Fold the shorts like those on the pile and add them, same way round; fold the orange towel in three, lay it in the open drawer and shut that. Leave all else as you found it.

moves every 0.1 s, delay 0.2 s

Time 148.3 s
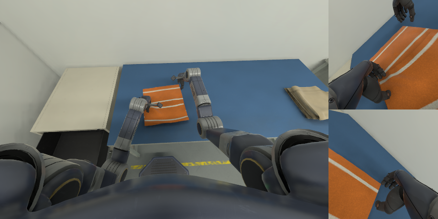C560 R531658393500600501482499598050t515515624i521579625m504579625r487579622l472582610e551614292 L474662347499600500498500400040t514482624i521426625m504426626r487426621l472424609e450629248 E497560

R499501465499497500500i500503500 L500497502t500503500i500496500m500496499r500496500l500496500
R499502466t501496500i500504500m500504500r500504500l500504500 L499499505500501500500t500506500i500495500m500495500r500494500l500494500
R499503467499498500500m500503500r500503500 L498500508t500503500i500497500m500497500r500496500l500497500
R498505469499498500500t500497500i500504500m500504500r500503500l501501500 L498501511t500508500i500493500m500493500r500492500l501495500
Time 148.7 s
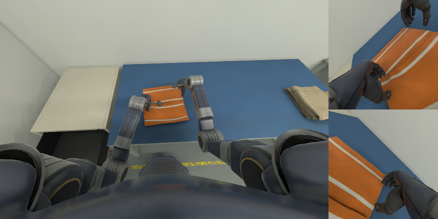C560 R531658380500600500478500598059t514510624i521583625m504583625r487584622l472586609e552622280 L474659348499600500498500400045t515483625i521423625m504422625r487423621l473420610e450629250 E497560

R499506472499498500500t500497500r500503500l500503500 L498503511499501500500t500503500i500497500m500497500r500497500l500498500
R499505476499498500500i500503500m500503500 L499503511t500507500i500493500m500493500r500493500l500493499
R499506480 L499504509t500505500i500495500
R499510488500499500500i500501500 L499508505
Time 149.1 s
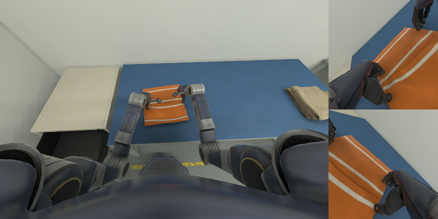C560 R531660366500600500475500597067t515506624i521588625m504588625r487588622l472590609e553626268 L473660353499600499497498400059t515490625i521416625m504416625r487415621l473414610e451628254 E497560

R500513495 L499513501
R500512499 L500512499
R500509500l500502499 L500509499
R500505499 L500506499
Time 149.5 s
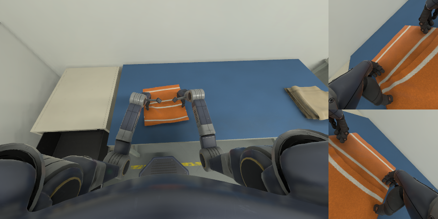C560 R531665361500600499474501597069t515505624i521589625m504589625r487589622l472589609e553628262 L473665355499600498497498400068t515495625i521412625m504412625r487411621l473409609e451628256 E497560

R500504499 L500504499
hold
Lt501500500m501499500
hold
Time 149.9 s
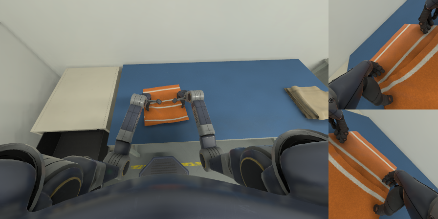C560 R531667362500600500474500597070t515505624i521589625m504589625r487589622l473588610e553628262 L473667356499600499497499400068t514495624i521412625m504412625r487411621l473409609e451628256 E497560

Rt500500501
Rt500499501i500501500m501501501r500502500l499505499 L500502498t501502500i500497500m500497500r500498500l500498499
R501503498 L500502497m500496500
R501503497t500498500i500502500m501503500r500503500l499505498 L500502496t501505500i500495500m500494500r500496500l500496499
Rl500502499 L500502496t501506500i500495500m500494500l500498499
R501503497t500496500i500502500m500504500r500502500l500502499 L500502496t501507500i500495500m500494500r500496500l500498499
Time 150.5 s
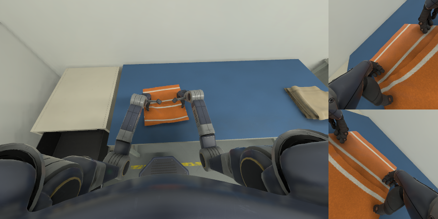C560 R531666362500600499474501597070t515504625i521589625m504589626r487590622l472591609e553628263 L473667355499600499497499400071t515496624i521410625m504410625r487409621l473408608e451628256 E497560

R501503496t500495500l501500500 L500502495t501509499i500495499m500494499r500497500l500497499
Rt500493500i500502500m499504500r500502500l501501500 L500502495t501511499i500494499m500493499r500496500l499494497
R501503496t500493499i500502500 L500502495t501511499i499494500r500497500
R501504496t500492499i500503500m499504500r501502500l500502499 L500502495t500511498i500497500m499494500r500496500l499495498
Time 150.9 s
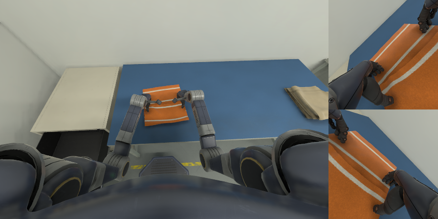C560 R531666362500600499474501597073t515504625i521591625m505592626r487592622l472593607e553628262 L473667354499600499497499400079t515499625i521404625m504404625r487405621l473408608e451628254 E497560

R501504496t500492499m500503500 L500502495t500509498m499495500r500497500
R501503496t500492499i500502500m500504500r500502500l499503499 Lt499509497i500499500m499494500r500495500l499494497
R501503496t500492499 L499502496m500496500l500496498
R501503496t500492499i500502500m500505500r500503500l499505498 L499502495501500500500t499507497i500496499m500495500r501496500l500496498
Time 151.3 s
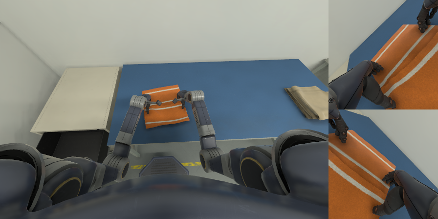C560 R531666361500600500474500597080t515500625i521594625m504595625r488594622l473593608e553628261 L473667353500600499497499400094t516508624i521400625m504397625r487401622l472402606e451628253 E497560

R501503496i500502500r500502500 L500501495t499505498
L500501496t499503498i500497499r500498500
R501503497t500496499i500499500m500502500r500498500l500498501 Lt499500500i500499500m500499501r500499500
Rt500505501i500496501m500499500r500494500l500495502 Lt500497501i500501501m500501501
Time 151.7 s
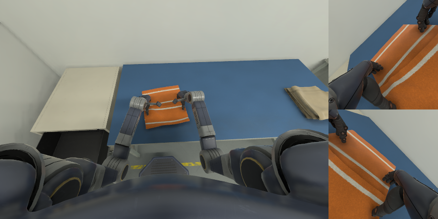C560 R531666360500600499474500597086t515496625i521596625m504598625r488597622l472597606e553628261 L473667352500600500497500400096t515515621i521396624m504393625r488396622l472398603e450628252 E497560

Rt500513502i500493501m500496500 Lt502495502
Rt500518502i500491501m500495500 Lt500494502m500502501
Rt500516501 Lt500493502m501503500
Rt501512500i500496500 Lt500492502m501504500
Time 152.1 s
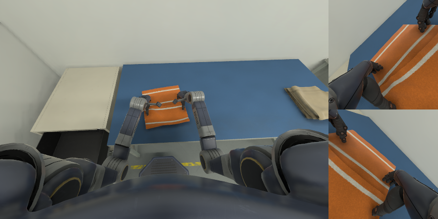C560 R531666360500600499474501597084t515497625i521594626m504597625r488593622l472594607e553628261 L473667352500600500497500400096t515514622i521395624m504392625r488395622l472397603e450629251 E497560

Rt501505500i500500499r500498500l500499501 Lt500494501
Rt501501499r500497500l500498501 Lm500503500
Rt500499500m500499500r500496500l500497501 Lt500497500
Rt500499499i500501500l500497501 Lm500503500
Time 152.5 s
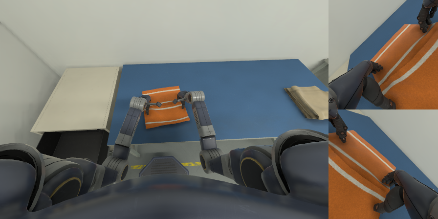C560 R531666360500600499474501597069t515506626i521587626m504593625r488591622l472593608e553628261 L473667352499600500497500400096t515510623i521396625m504394625r488395622l472397603e450629252 E497560

Rm500498500r500497500l500497500
Rt500499499m500499500
Rm500499500r500498500l500498500
Ri500499500m500498500r500498500 Lm499501501
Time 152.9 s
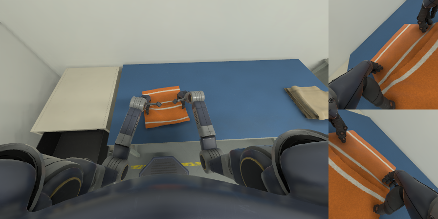C560 R531666360500600499474501597071t515504625i521589626m504592625r488587622l472588609e553628261 L473667352500600499497499400096t516508623i521396625m504396625r488395622l472397603e450629252 E497560

Rr500498500l500498500
hold
Rr500499500
Ri500499500r500499500
hold
Lm500501500
Rm500498500
hold
hold
Rr500499500l500499500
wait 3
Lm500501500
Lm500500499
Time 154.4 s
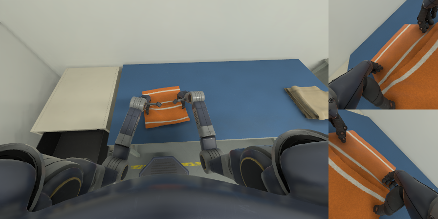C560 R531666360500600499474501597070t515504624i521587626m504589625r488583622l472584609e553628261 L473667352500600500497500400096t515509623i521396625m504396625r488395622l472397603e450629252 E497560

Lm500500499
Lm499500500
Lm500500501
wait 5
Lt499498501
L500501499499500500500
L500496500496498500500
L501491501493496500500t499494502i500504501m500505500r500504500l500503501
L501491503492495500500t500495502m500506500
Rt501501500 L500492502491494500500t500495501i500505500m500503500l500502501
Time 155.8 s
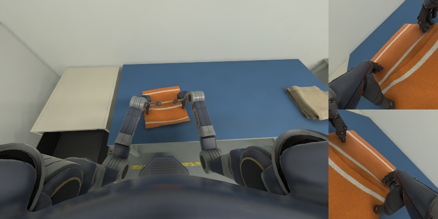C560 R531666360500600499474501597070t515504624i521587626m504589625r488583622l472584609e553628261 L473666352500600497498497400096t515507623i521396625m504395625r488395622l472397603e451628253 E497560

L499496499493493500500t501500500i500503500r500506500
L499499495495493500500t500493501i500503501m500501500l501504502
Ri500499500 L499502491497493499500t500499500i500503500m500503500r500503500l500498499
L499502489499494500500t500498500i500504500m500505500r500503500l500504502
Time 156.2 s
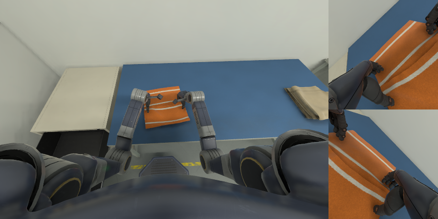C560 R531666360500600499474501597070t515504624i521587626m504589625r488583622l472584609e553628260 L473663352500599486505486401086t515502625i521402626m504400625r488399622l472400604e452627260 E497560

Rm500499500r500499500 L500501488500496500500i500501499m500505500
L501500487t500499500i500499500m500501500r500504500l500506503
L501500487t500484500i500508501m500504500r500504500l501504502
L501500489t500500499i500502500m500502500r499500500l501500500
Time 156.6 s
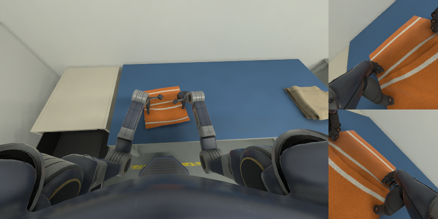C560 R531666360500600499474501597069t515504624i521587626m504589625r488582622l472584609e553628260 L472664347503598483515482403080t515500625i521406626m504404625r488405622l472403606e452627258 E497560

L501500490t500494500i500504500m500504500r500503500l500503501
L501500491t500509499i500497499m499500500r500498500l500499500
L501500492m500499500
L501500492m500499500
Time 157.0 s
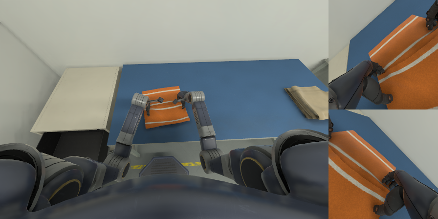C560 R531667360500600499474501597069t515504624i521587626m504589625r488582622l472584609e553628260 L473664343503598483516482403071t515494625i521409626m504407625r487408622l473406607e451628254 E497560

L501499491
L501499491
L501500492
L501500494
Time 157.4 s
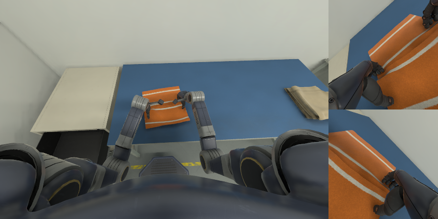C560 R531667360500600499474501597069t515504624i521587626m504589625r488582622l472584609e553628260 L473664340503598483515482403077t515499624i521407625m504406625r488406622l473407608e451629251 E497560

hold
hold
L500500499
Rm500499500
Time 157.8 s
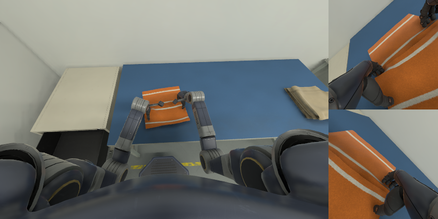C560 R531667360500600499474501597069t515504624i521587626m504589625r488582622l472584609e553628260 L474664337503598483515482403078t515500624i521407625m504406625r488406622l473407608e450629249 E497560

Lt500497500i500503500m500503500r500503500l500501500
L500501500503500501500t500492501m500502500r500506500l500503501
L500501501505500501500t500496500i500503500m500503500r500503500
L500501501t500494500i500503500r500505500l499502500
Rl500499500 L499500502t501485499i500509500m500505499r500504500l499501500
Rt500501500 L499500503t500497500i500505500m500505500
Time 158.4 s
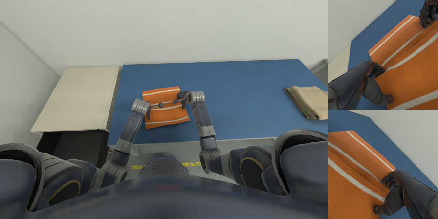C560 R531667360500600499474501597069t515504624i521587626m504589625r488582622l472584609e553628260 L474665337502599486516486402070t515494625i521410625m504408625r488411622l473411609e450629247 E497560

L499500503t500498500i500505500m500505500r500504500l499500499
Rm500499500 L499500503m500505500l499499499
Ri500499500 L499500503t500493499i500503500m500501500r500505500l499502499
L500500502t501481497i500509499m500503499
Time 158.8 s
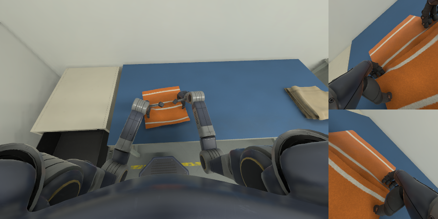C560 R531667360500600499474501597069t515504624i521587626m504589625r488582622l472583609e553628260 L473665339502599487516487402057t515488625i521417625m504414625r488416622l473417611e450629248 E497560

Rt500502501 L500500502t500496500i500505500m500505500r500505500l500499498
L500500502i500503500r500504500l500500499
L499500503t499504502i500503501m500504501r500505500l500503499
Rm500499500 L499500503i500503500m500504500r500504500l500504500
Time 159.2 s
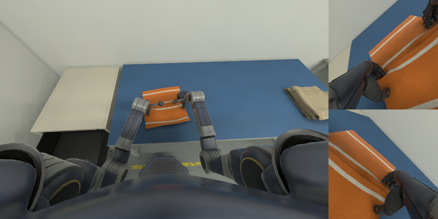C560 R531667360500600499474501597069t515504624i521586626m504589625r488582622l472583609e553628260 L473665340502599487516487402041t516478624i521423625m504419625r488421622l473418610e450629249 E497560

L500500503499500500500t500496500i500505500m500505500r500505500l500504500
L500500503i500504500m500505500r500504500l500505500
L500500502499500500500t500495499i500505500m500505500r500505500l500505500
L499500502t500496500m500505500r500504500l500505500
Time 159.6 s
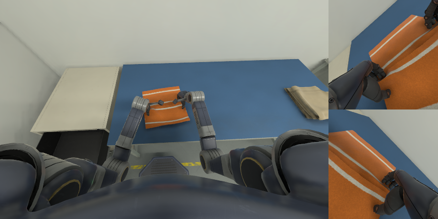C560 R531666360500600499474501597068t514504625i521586626m504588625r488582622l472583609e553628261 L473665342502599486516486402040t515480625i521426625m504424625r488425622l473422609e450629251 E497560

L499499503499500500500t500496500i500505500m500505500r500505500l500505500
L500499503498500499500t500497500m500505500r500504500l500505500
L500500503498500499500t500496500i500505500m500505500r500505500l500505500
L499500503498500500500t500496500i500504500m500505500r500504500l500505500
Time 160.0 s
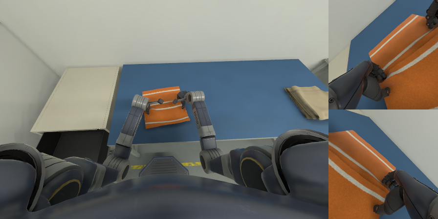C560 R531666360500600499474501597068t514504625i521586626m504588625r488582622l472583609e553628261 L472665343502599485515485402029t515475624i521432625m504430625r488431622l472428609e451628253 E497560

L499500503498500500500t500496500i500505500m500505500r500505500l500505500
L500500503498500500500t500496500i500504500m500505500r500504500l500505500
L500500503498500500500t500496500i500506500m500505500r500505500l500505500
L499500503t499495500m500505500r500504500l500504500
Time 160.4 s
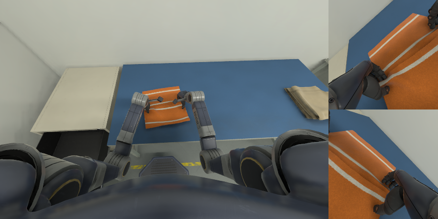C560 R531666360500600499474501597068t514504625i521586626m504588625r488582622l472583609e553628261 L472665345503598481515481403018t515470624i521438626m504437625r488437622l472435609e452628255 E497560

L499500503t499495500i500506500m500505500r500505500l500505500
L500500502t500495500i500506500m500505500r500505500l500505500
L500500502t500494500i500507500m500505500r500505500l500505500
Li500508499m500506500r500505500l500506500
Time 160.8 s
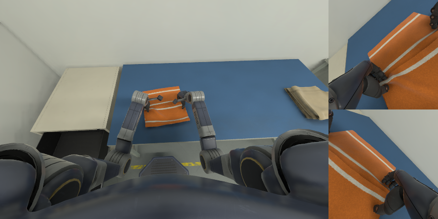C560 R531666360500600499474501597068t514504625i521586626m504588625r488582622l472583609e553628261 L472666346503598480515479403009t515467625i521443626m504442626r488443622l472441609e452627258 E497560

Lt500497499i500510498m500507499r500505500l501506500
Lm500508499r500505500l501506500
Li500505498m500508498r500505500
Lt502481495i499508497m500503498
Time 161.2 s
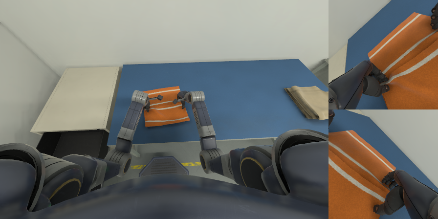C560 R531666360500600499474501597068t514504625i521586626m504588625r488582622l472583609e553628261 L472666346503598480515479403005t515468626i521448626m504447626r488449622l472448609e452627258 E497560

Lt504466488i498515494m501506496
Lt506454478i497521490m501509494
hold
Li497522489
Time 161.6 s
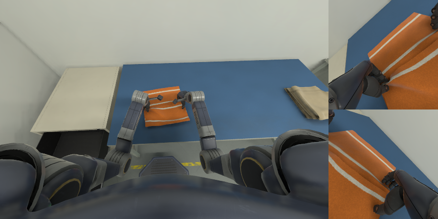C560 R531666360500600499474501597068t514504625i521586626m504588625r488582622l472583609e553628261 L472666346503598480515479403002t514467626i521451625m504449626r488453622l473451609e452627258 E497560

Lm501510494
hold
L500496499
L500492498
L500489498
L500488496
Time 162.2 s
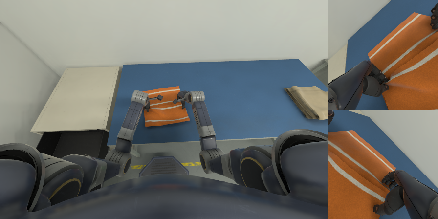C560 R531666360500600499474501597068t514504625i521586626m504588625r488582622l472583609e553628261 L472665346503598480515479403001t514466625i522450626m503449625r488453622l473451609e452627258 E497560

L501488495
L501490493
L500491491
L500493489502500500500
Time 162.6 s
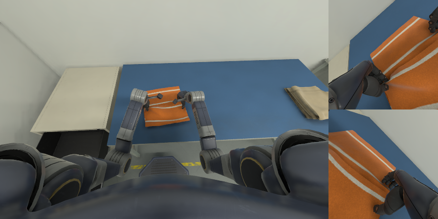C560 R531666360500600499474501597068t514504625i521586626m504588625r488582622l472583609e553628261 L472660345503598480515480403001t514466625i522450626m503449625r488453622l473451609e452627258 E497560

L501495487504500500500
L501496486504500501500
L500499489503500501500
L500503493502500500500
